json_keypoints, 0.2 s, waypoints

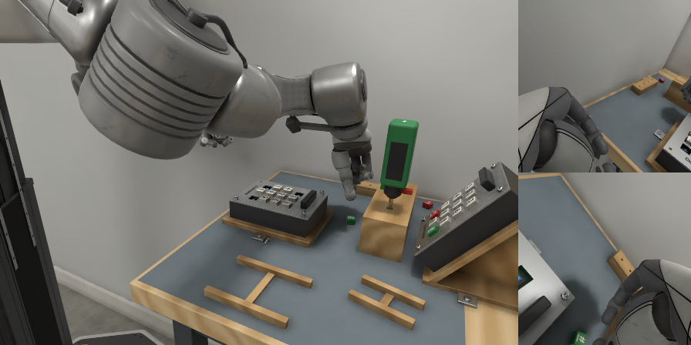R 641 -160 938, 13 -24 -96, 49 86 -14, 8, tips 17 33 122, 18 68 124, 7 47 80, -10 44 71. L 396 81 980, 22 -69 -69, -92 -38 9, 3, tips 17 -36 122, 18 -65 124, 7 -47 81, -11 -44 71. Base. Camera 362 -742 1230, 15 92 -36, 99 -16 1
{"right": {"points": [625.6, -131.1, 1053.4, 634.6, -171.5, 939.9, 648.3, -147.5, 935.9], "thumb": [16.9, 33.5, 122.1], "index": [18.4, 68.4, 124.1], "middle": [6.8, 46.8, 80.2], "ring": [-10.5, 43.7, 71.0]}, "left": {"points": [369.9, 164.2, 1062.7, 385.0, 76.6, 981.3, 406.5, 85.4, 979.1], "thumb": [17.4, -36.5, 122.0], "index": [18.5, -64.7, 123.7], "middle": [6.9, -47.3, 80.5], "ring": [-10.7, -43.5, 71.3]}, "base": [0.0, 0.0, 0.000]}

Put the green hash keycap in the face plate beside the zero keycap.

{"right": {"points": [624.7, -133.1, 1034.6, 640.2, -174.4, 922.1, 651.4, -148.8, 917.8], "thumb": [16.5, 33.5, 122.1], "index": [17.5, 68.1, 124.0], "middle": [6.8, 47.0, 80.4], "ring": [-10.5, 43.2, 70.2]}, "left": {"points": [369.9, 164.5, 1062.6, 384.8, 76.8, 981.3, 406.5, 85.6, 979.1], "thumb": [17.1, -36.0, 121.8], "index": [18.5, -64.6, 123.4], "middle": [6.8, -47.2, 80.6], "ring": [-10.4, -43.5, 71.9]}}
